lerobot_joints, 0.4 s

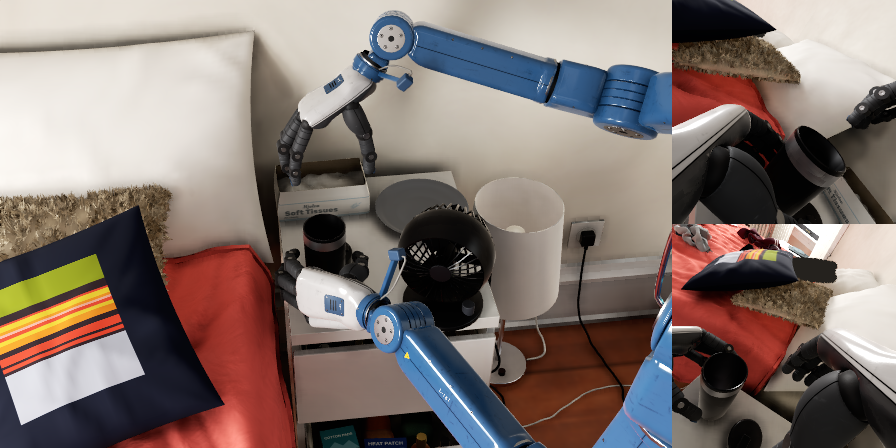R joints 55 24 -43 69 69 -71 -21, 881 -119 785, -10 9 -99, 65 76 0, 120, tips 21 -4 177, 30 137 178, 6 137 178, -18 138 173, -40 138 150. L joints 7 -2 -20 88 -21 -23 101, 820 -24 661, 60 -72 -34, -77 -64 0, 96, tips 21 -7 177, 30 -125 178, 6 -124 178, -18 -124 172, -38 -123 156. Torso joints 281. Camera -34 982 1863, 49 -59 -65, -78 -63 -1
{"right_j1.pos": 55.5, "right_j2.pos": 23.7, "right_j3.pos": -43.3, "right_j4.pos": 69.4, "right_j5.pos": 68.9, "right_j6.pos": -71.3, "right_j7.pos": -20.8, "right_grip.pos": 88, "right_thumb_x.pos": 21.3, "right_thumb_y.pos": -3.8, "right_thumb_z.pos": 176.5, "right_index_x.pos": 29.8, "right_index_y.pos": 137.3, "right_index_z.pos": 178.3, "right_middle_x.pos": 5.7, "right_middle_y.pos": 136.7, "right_middle_z.pos": 177.9, "right_ring_x.pos": -17.7, "right_ring_y.pos": 138.1, "right_ring_z.pos": 172.6, "right_little_x.pos": -39.9, "right_little_y.pos": 138.3, "right_little_z.pos": 150.4, "left_j1.pos": 7.3, "left_j2.pos": -1.6, "left_j3.pos": -20.1, "left_j4.pos": 88.3, "left_j5.pos": -21.3, "left_j6.pos": -22.5, "left_j7.pos": 100.8, "left_grip.pos": 71, "left_thumb_x.pos": 21.1, "left_thumb_y.pos": -7.3, "left_thumb_z.pos": 176.8, "left_index_x.pos": 29.6, "left_index_y.pos": -125.1, "left_index_z.pos": 178.3, "left_middle_x.pos": 6.0, "left_middle_y.pos": -124.4, "left_middle_z.pos": 177.9, "left_ring_x.pos": -17.6, "left_ring_y.pos": -124.3, "left_ring_z.pos": 172.5, "left_little_x.pos": -38.1, "left_little_y.pos": -123.1, "left_little_z.pos": 156.0, "t1.pos": 281.3}

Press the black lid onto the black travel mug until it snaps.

{"right_j1.pos": 51.5, "right_j2.pos": 22.6, "right_j3.pos": -43.5, "right_j4.pos": 66.1, "right_j5.pos": 67.9, "right_j6.pos": -66.6, "right_j7.pos": -24.8, "right_grip.pos": 88, "right_thumb_x.pos": 21.4, "right_thumb_y.pos": -4.2, "right_thumb_z.pos": 176.5, "right_index_x.pos": 29.8, "right_index_y.pos": 137.4, "right_index_z.pos": 178.3, "right_middle_x.pos": 5.7, "right_middle_y.pos": 136.5, "right_middle_z.pos": 177.9, "right_ring_x.pos": -17.8, "right_ring_y.pos": 138.4, "right_ring_z.pos": 172.7, "right_little_x.pos": -39.8, "right_little_y.pos": 138.6, "right_little_z.pos": 150.9, "left_j1.pos": 7.3, "left_j2.pos": -1.6, "left_j3.pos": -20.1, "left_j4.pos": 88.3, "left_j5.pos": -21.3, "left_j6.pos": -22.6, "left_j7.pos": 100.8, "left_grip.pos": 48, "left_thumb_x.pos": 21.2, "left_thumb_y.pos": -23.8, "left_thumb_z.pos": 176.9, "left_index_x.pos": 29.5, "left_index_y.pos": -107.8, "left_index_z.pos": 178.3, "left_middle_x.pos": 6.0, "left_middle_y.pos": -107.1, "left_middle_z.pos": 177.9, "left_ring_x.pos": -17.6, "left_ring_y.pos": -107.5, "left_ring_z.pos": 172.5, "left_little_x.pos": -39.4, "left_little_y.pos": -112.8, "left_little_z.pos": 154.8, "t1.pos": 281.2}
